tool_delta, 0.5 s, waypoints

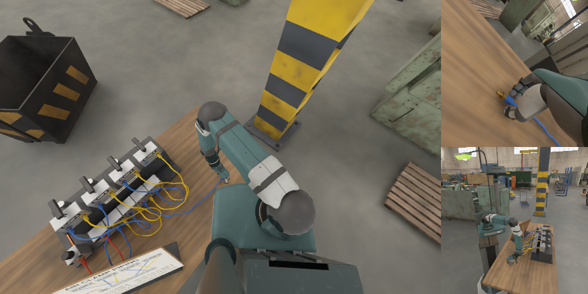R 10 977 291, -6 99 -8, 70 -1 -72, 28, tips 15 25 124, 21 67 125, 4 68 125. Base. Head 3 63. Camera 1812, 0 89 45, 100 0 0

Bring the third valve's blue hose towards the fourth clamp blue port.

R500500492501500500472t503523493i499483496m500490498 B500500500
